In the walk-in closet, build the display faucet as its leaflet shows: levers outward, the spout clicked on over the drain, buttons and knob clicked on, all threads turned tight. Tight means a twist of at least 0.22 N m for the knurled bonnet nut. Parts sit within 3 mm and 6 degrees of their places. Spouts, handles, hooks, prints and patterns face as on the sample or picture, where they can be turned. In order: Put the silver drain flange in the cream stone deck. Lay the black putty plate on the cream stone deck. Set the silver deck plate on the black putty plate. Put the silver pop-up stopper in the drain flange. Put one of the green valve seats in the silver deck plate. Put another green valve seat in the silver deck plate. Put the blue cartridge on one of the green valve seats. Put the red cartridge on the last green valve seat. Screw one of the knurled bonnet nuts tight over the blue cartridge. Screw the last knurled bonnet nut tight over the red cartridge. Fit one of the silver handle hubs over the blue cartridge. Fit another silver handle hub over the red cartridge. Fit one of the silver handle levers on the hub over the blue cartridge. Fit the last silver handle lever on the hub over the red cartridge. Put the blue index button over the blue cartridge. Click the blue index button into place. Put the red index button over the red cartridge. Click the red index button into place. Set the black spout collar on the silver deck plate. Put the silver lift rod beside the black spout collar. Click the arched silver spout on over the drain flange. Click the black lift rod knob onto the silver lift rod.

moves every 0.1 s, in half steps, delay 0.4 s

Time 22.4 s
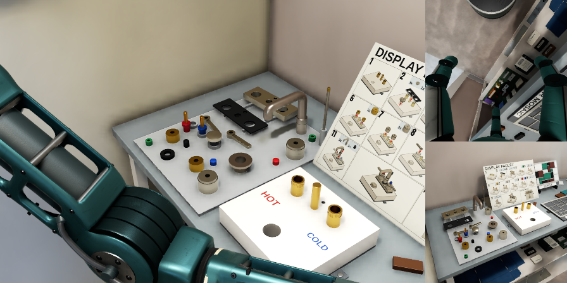C537 R523661300500600500582500557148t500416653i573542653m427542653e477598334

R500502500
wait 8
R501504502499500498500
R502508506496502493500t500506500i495497500m505497500
R505514512491506487500t500512500i490494500m510494500
R504516523486510475500t500511500i490494500m510494500
R497516534483514465500t500509500i491495500m509495500
R487510543482516457500t500506500i491495500m509495500
R481500548482520455500t500505500i491495500m509495500
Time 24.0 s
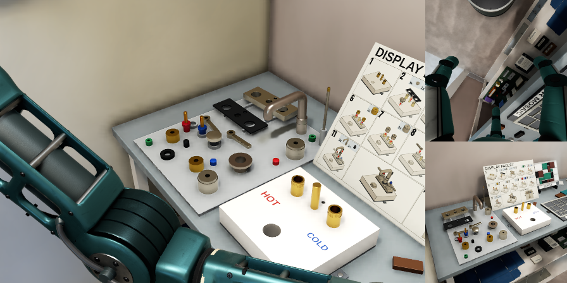C537 R524662301503600498583498556144t500419653i570540653m430540653e476600335

R471490556485524452500t500505500i491495500m509495500
R465482561490528448500t500507500i491495500m509495500
R461476565497532447500t500508500i491495500m509495500
R461472565503536451500t500508500i490494500m510494500
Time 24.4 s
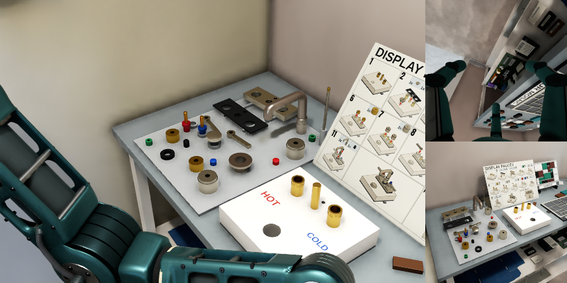C537 R523664307527595485586484549117t500432653i557533653m443533653e463613343

R465476561509538455500t500508500i490494500m510494500
R470480557513536460500t500508500i490494500m510494500
R473486555517538464500t500508500i495497500m504497500
R474488553520538468500t500509500i496498500m504498500
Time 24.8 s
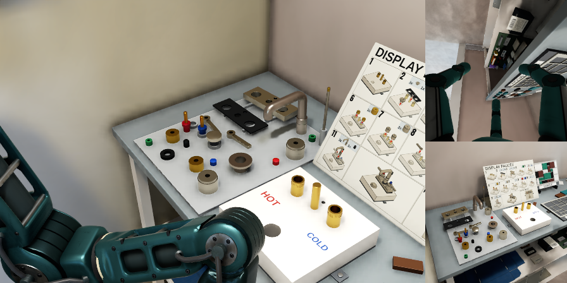C537 R517659320554579471583455532095t500440653i547527653m453527653e441624353

R477492551524538472500m501499500
R477494551525538476500t500510498i485491496m515491496
R477494551527540479500t500502500i499500500m501499500
R479494552528540481500t500505499i496498499m504497499
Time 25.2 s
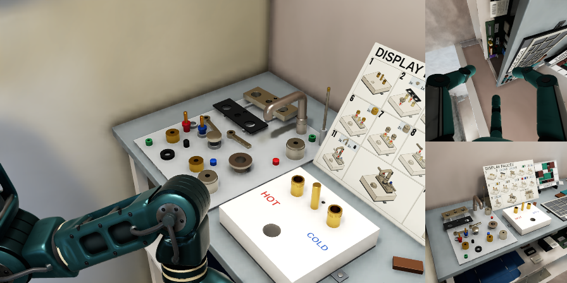C537 R510654331564566461573432505074t500450653i537521653m463522653e425627357

R479494552530540483500t500501500i507504501m494504501
R480494554530540485500t500501500
R479490555532540488500
R478486558533540490500
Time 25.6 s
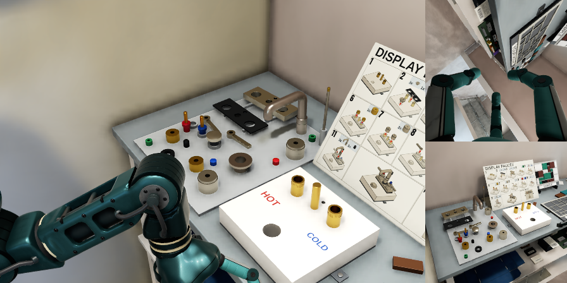C537 R506652342564563455558423474058t500458652i530517652m470518652e419627358

R477486559536540490500
R478484561536540493500
R477482562537542494500
R478482563539542496500
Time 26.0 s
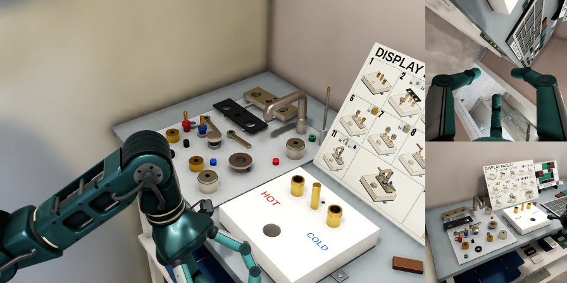C537 R501650353557567452538427444064t500459652i535520652m465520652e417627358

R478484563541544499500
R478488563541544502500
R478492563542546506500
R481496564542548509500
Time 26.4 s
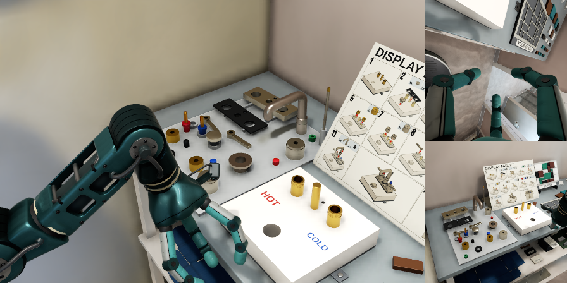C537 R496646366546576455515443419065t500459652i535520652m465520652e419627358

R483498567541548515500
R485504568542550519500
R487506571542550522500
R490506569541550523500
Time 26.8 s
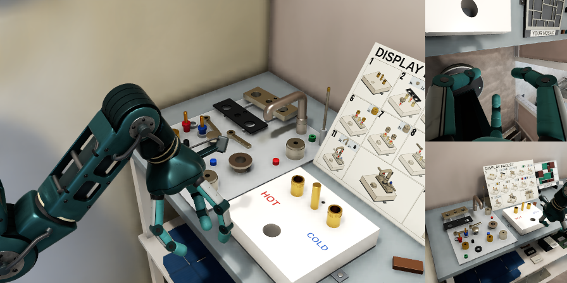C537 R491644379532589466487469406065t500459652i535520652m465520652e422627360

R492504559534540521500
R494504542524528516500
R498502523514514507500
R501502507505506503500
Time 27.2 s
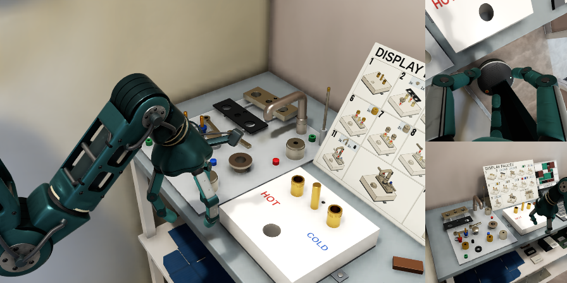C537 R488644394511598486457492410065t500459652i535520652m465520652e426627362

hold
R499502498500500500500
hold
hold
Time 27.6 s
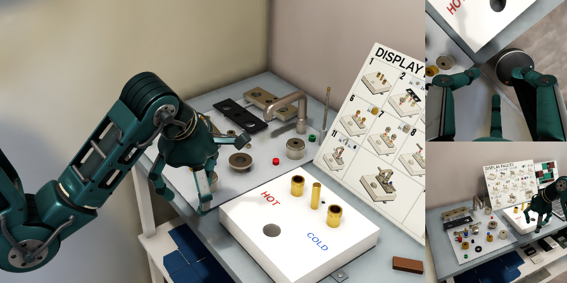C537 R487644402500600500442500418065t500459652i535520652m465520652e429626364

hold
hold
R500506500
hold
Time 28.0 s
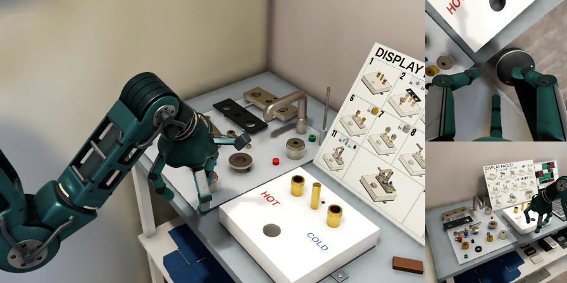C537 R487644402500600500442500418065t500459652i535520652m465520652e429626364

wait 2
B501500503
B502500512
B504500527
B506500542
R500504503 B509500554
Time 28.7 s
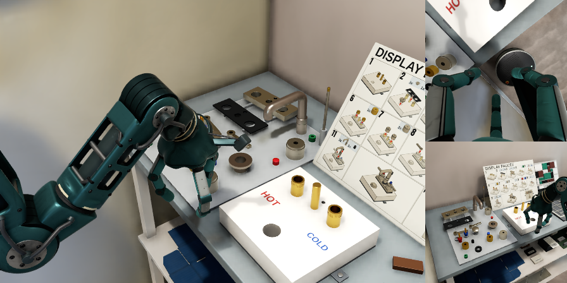C537 R487645402500600500442500418065t500459652i535520652m465520652e428626364

B511501564
B512501572
B513501578
R498502501 B513501579
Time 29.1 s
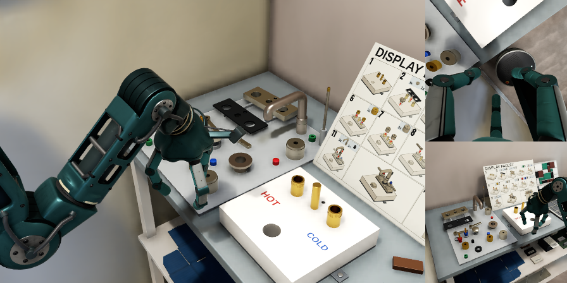C537 R484645408500600500447500415065t500459652i535520652m465520652e428626366

B513501579
B513501577
R500502500 B512501570
B510501562
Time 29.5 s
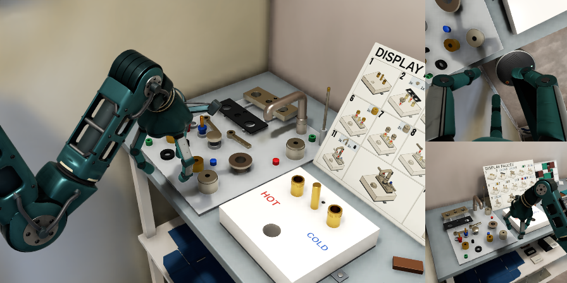C537 R474645427500600500465500406065t500459652i535520652m465520652e427626374

B508501551
B506500540
B504500525
R502502498
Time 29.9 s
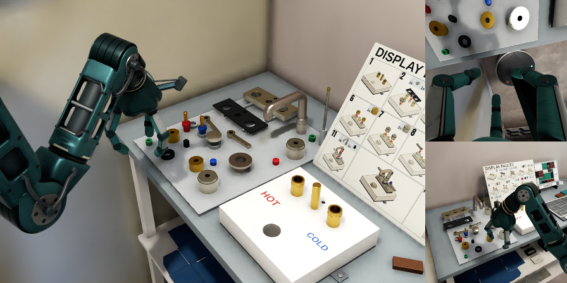C537 R458645444500600500486500401065t500459652i535520652m465520652e425626383

R504502498 B504500494
B510500477
B517500460
B522499446
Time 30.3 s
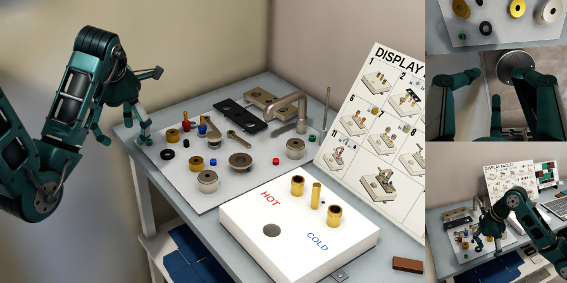C537 R448645452500600500498500400065t500459652i535520652m465520652e422626387

R505504505 B527499435
B531498428
B533498424
B533498423
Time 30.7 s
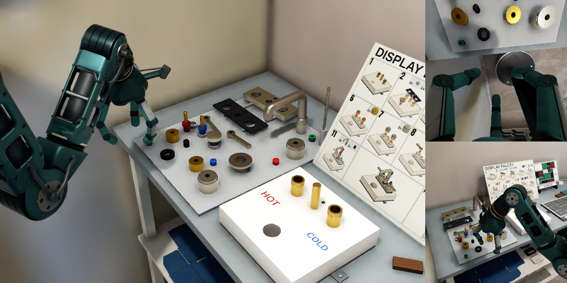C537 R454644452500600500493500400065t500459652i535520652m465520652e425626390

B530498428
B527498435
B523499446
B517499461
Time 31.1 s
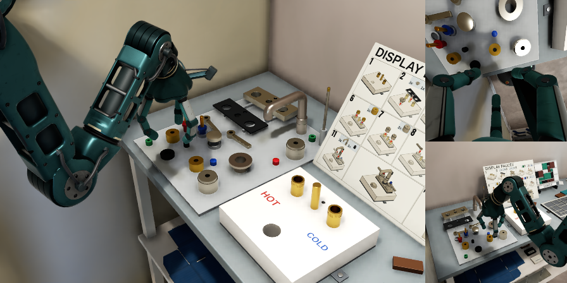C537 R478645453500600500474500403065t500459652i535520652m465520652e436626397

B510499476
R497502499
R494502499
hold
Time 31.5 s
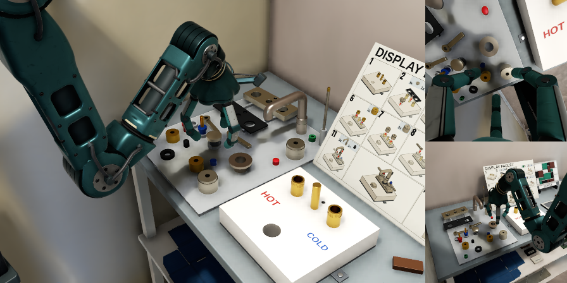C537 R500645449500600500457500410065t500459652i535520652m465520652e448626402

hold
R501502502
hold
hold
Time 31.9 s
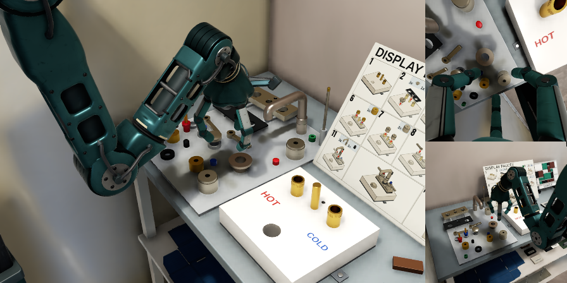C537 R504645447500600500453500412065t500459652i535520652m465520652e451626402

hold
hold
R505490508 B500500500
R515484519
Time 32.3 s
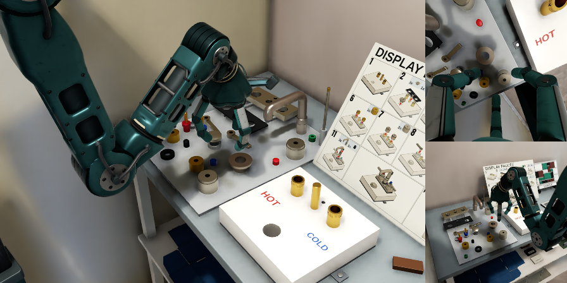C537 R504645448500600500453500412065t500459652i535520652m465520652e451626402

R525498531500498500500
R530522538
R525552534500498500500
R517572522
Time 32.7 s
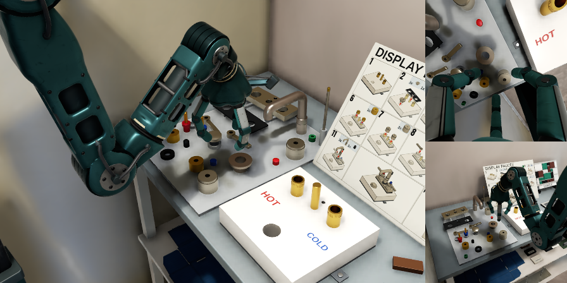C537 R504644448500600500453500412065t500459652i535520652m465520652e451626403

R508572509
R502556503
R500532500
hold
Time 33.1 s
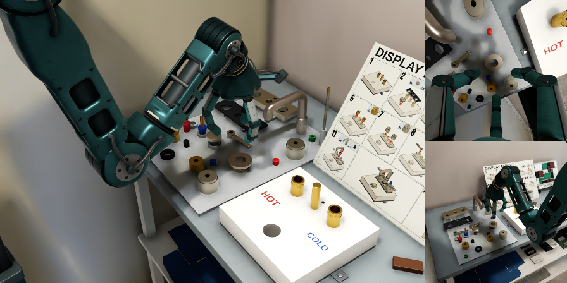C537 R509647455500600500454500411065t500459652i535520652m465520652e456625406

hold
hold
R500502500500498500500
hold
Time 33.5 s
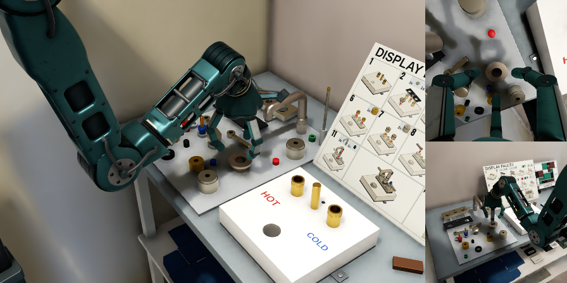C537 R510658456500600500454500411065t500459652i535520652m465520652e453626404

hold
R503512498
R505524497
R502536496
R502538499
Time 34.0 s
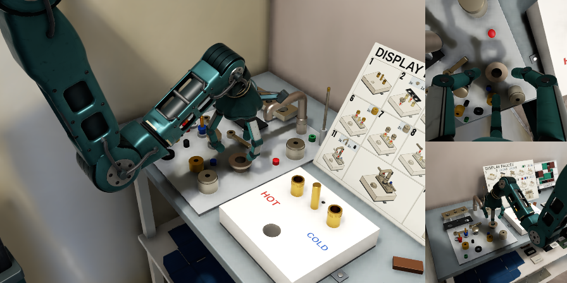C537 R510658456500600500455500411065t500459652i535520652m465520652e453626404

R500536500500502500500
R500528500
R500518500
R500508500
